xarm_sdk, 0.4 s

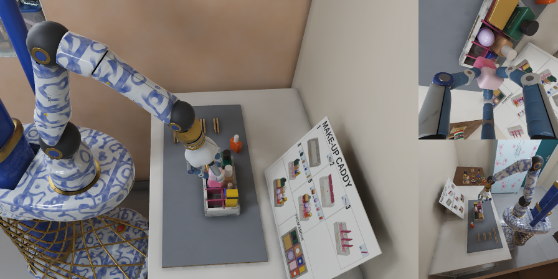R 501 17 157, 34 8 -94, 91 24 35, 32, tips 0 -23 146, 21 12 146, -21 12 146. Base. Camera 592 -624 1049, -11 65 -76, 98 18 2
arm.set_servo_cartesian([501.1, 17.4, 156.5, 159.8, 0.3, 105.0])
arm.set_gripper_position(190)
arm.move_thumb(0.0, -23.2, 145.9)
arm.move_index(20.8, 11.9, 146.4)
arm.move_middle(-21.3, 12.2, 146.0)
base.move(0.0, 0.0, 0.0)

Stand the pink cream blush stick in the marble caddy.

arm.set_servo_cartesian([500.7, 17.8, 112.6, 159.6, 0.4, 104.9])
arm.set_gripper_position(103)
arm.move_thumb(0.0, -15.5, 143.0)
arm.move_index(9.8, 7.3, 142.1)
arm.move_middle(-10.4, 7.8, 141.9)
base.move(0.0, 0.2, 0.0)
